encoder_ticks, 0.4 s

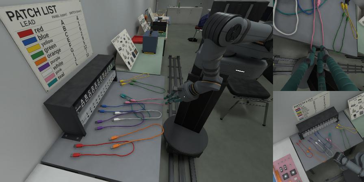R joints -71 111 73 132 59 -65 134, 246 -181 21, -11 -63 -77, -14 -76 64, 21. Torso joints 826. Base. Camera 843 -49 576, -66 -41 -63, -52 86 -1
1245,3314,2876,3549,2722,1306,3573,21,826,0,0,2048

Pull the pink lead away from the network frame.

1135,3300,2951,3551,2777,1292,3689,21,826,0,0,2048
